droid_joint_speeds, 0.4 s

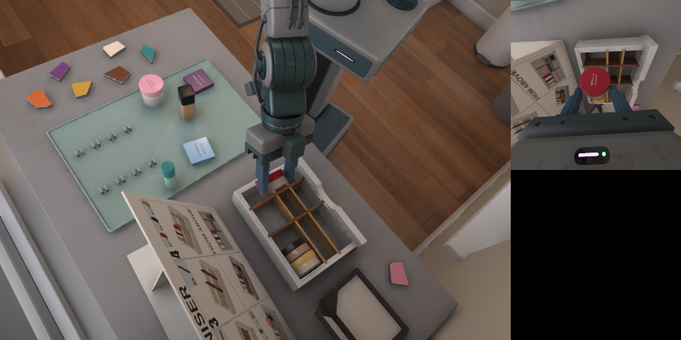R joints 19 45 50 102 -41 31 -24, 604 212 139, 23 30 -93, -94 32 -13, 52. Torso joints 531. Camera 904 291 721, -44 -18 -88, -60 78 14

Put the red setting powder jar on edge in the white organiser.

[0.13, 0.50, 0.33, -0.24, 0.16, -0.23, -0.30, 0.60, 0.000]
